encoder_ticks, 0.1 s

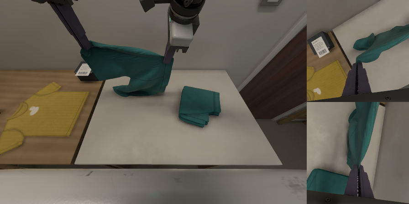R joints 115 25 -95 100 -87 81 -15, 510 -51 1056, 38 9 -92, 93 -1 38, 3. L joints 132 40 -110 90 -66 92 -155, 498 223 1117, 17 0 -98, -36 -93 -7, 3. Torso joints 331. Base. Head 0 54. Camera 143 0 1290, 58 0 -81, 0 -100 0
3352,2337,973,3185,1057,2975,1877,3,3547,2505,801,3078,1292,3093,288,3,331,0,0,2048,2049,2667

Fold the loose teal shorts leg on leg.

3352,2337,973,3184,1057,2975,1876,0,3547,2505,801,3078,1291,3094,289,0,331,0,0,2048,2049,2667
